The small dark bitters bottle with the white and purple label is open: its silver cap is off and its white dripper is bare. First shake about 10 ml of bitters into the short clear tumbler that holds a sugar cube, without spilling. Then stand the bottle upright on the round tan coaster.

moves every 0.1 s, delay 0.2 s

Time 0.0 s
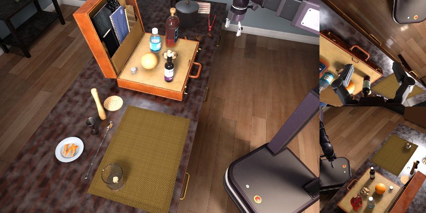C551 R582651481500600500546500411070e600602462

hold
R496500498500501502500
R491500496501502505500
R481499492502504511500
R469496487503507518500
R459492482503510523500
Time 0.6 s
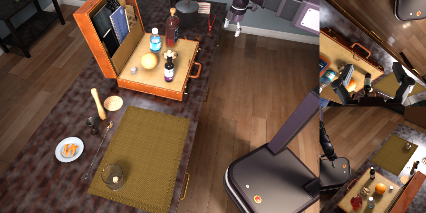C551 R579651479495600501544503410070e600602461

R453487478502512527500
R450482477500513530500
R451477476498514530500
R452473476496514530500
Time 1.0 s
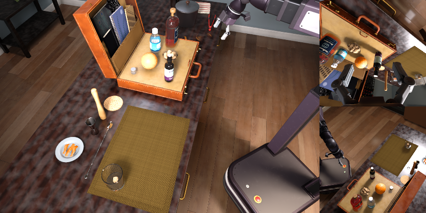C551 R558646470457590509522520405070e599602450

R454469476494514530500
R457468477492513529500
R462468479491511526500
R468472482492509522500
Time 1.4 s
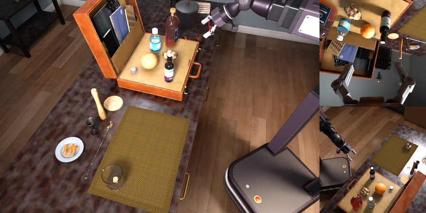C551 R541636461429569515497518402070e597602441

R475476485493507518500
R483482489494505514500
R490488493496503509500
R495493497498502505500
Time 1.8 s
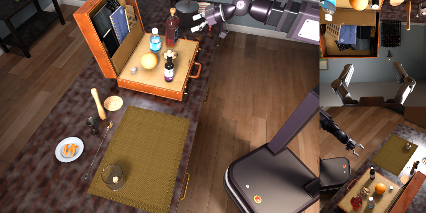C551 R528625454414547518481504402070e592602433

hold
R499499499
hold
hold
R500501500
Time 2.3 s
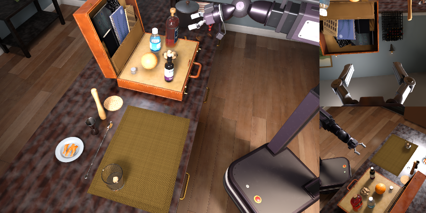C551 R526623453411542519478500402070e591602431

R500505500e500505500
R500510500e500510500
R500514500e500514500
R500518500e500518500
R500522500e500521500
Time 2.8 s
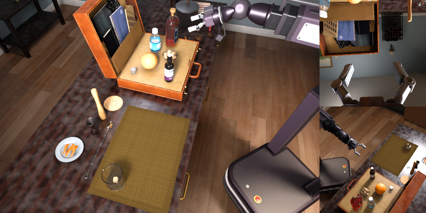C551 R526625453411542519478500402070e591604431

R500526500e499522500
R500529500e498522501
R499528500e498522500
R499526499e499522500
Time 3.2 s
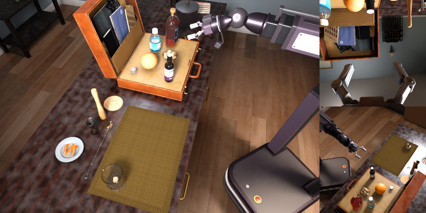C551 R526637453412544519478500402070e591615431

R500526499e500522500
R500525500e500522500
R500525500e500522501
R500525500e500522500
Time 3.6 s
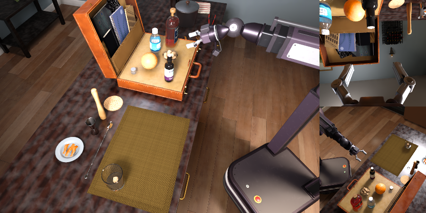C551 R526646453412544519478500402070e591623431

R500525500e500522500
R500525500e500522500
R500525500e500522500
R500525500e500522500
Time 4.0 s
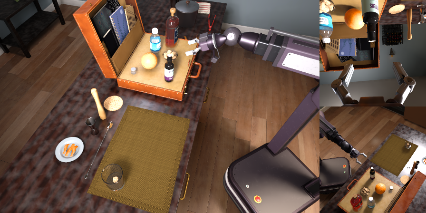C551 R526655453412544519478500402070e591633431

R500526500e499522500
R500526500e499522500
R500526500e499522500
R500526500e499522500
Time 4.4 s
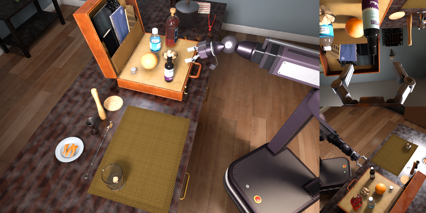C551 R526666453412544519478500402070e591643431

R500525500e500522500
R500525500e500522500
R500526500e499522500
R500525500e500522500
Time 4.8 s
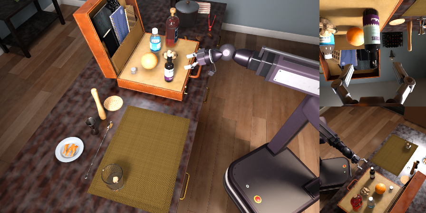C551 R526676453412544519478500402070e591653431

R499523500e500522500
R500520500e501522500
R500515499e501517500
R500509500e500510500
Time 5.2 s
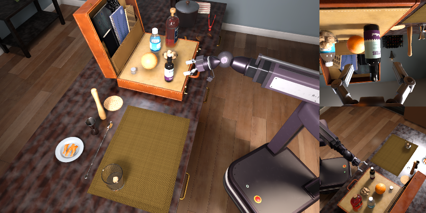C551 R526685453412543519478500402070e591663431

hold
R500501500
hold
hold
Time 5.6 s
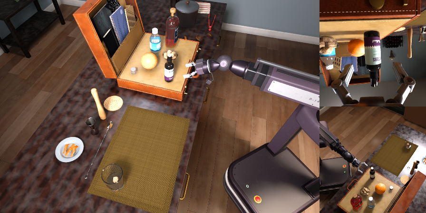C551 R526689453412542519478500402070e591668431

R494500501
R488500503
R480500505
R473500506
R470500507
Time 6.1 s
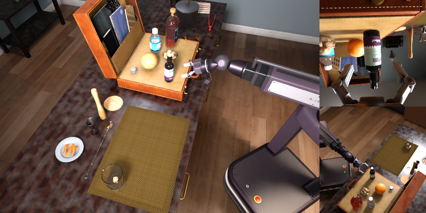C551 R523689454412542519478500402070e589668432

R471500507
R475500505
R480500503
R487500502
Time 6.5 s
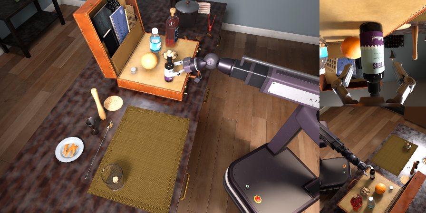C551 R511689457412542520478500402070e577668435

R493500502
R497500501
R499500500500500500460
R500500500500500500460
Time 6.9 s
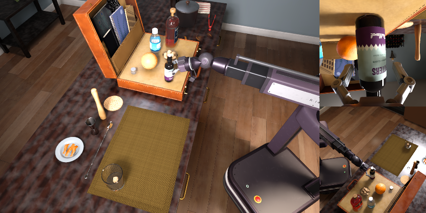C551 R505689458412542519478500402070e571668437

R500500500500500500460
R500500500500500500460
R500500500500500500460
R500500500500500500490
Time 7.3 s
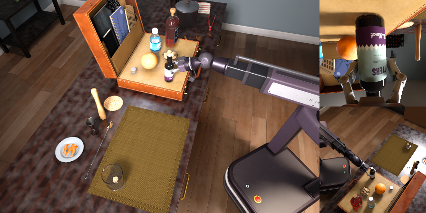C551 R505689458412542519478500402048e571668437

R499500500500500500490
R499500500500500500490
hold
hold
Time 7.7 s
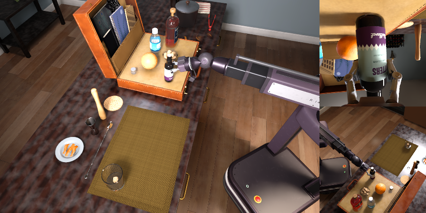C551 R505689458412542519478499402045e571668437

hold
hold
hold
R500498500
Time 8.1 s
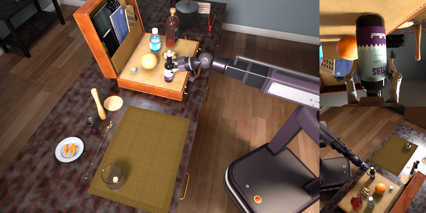C551 R505689458412542519478499402045e571668437

R500491500e500491500
R500482500e500483500
R500476499e500478500
R500475499e501477500
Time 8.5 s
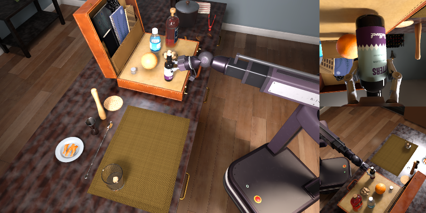C551 R505686458412542519478499402045e571666437

R500478500e500479500
R500486500e500486500
hold
hold
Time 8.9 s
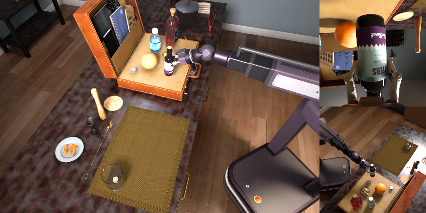C551 R505676458412542519478499402045e571655437

R496500494501499500500
R491500486501497500500
R483500472500495500500
R475500459500493500500
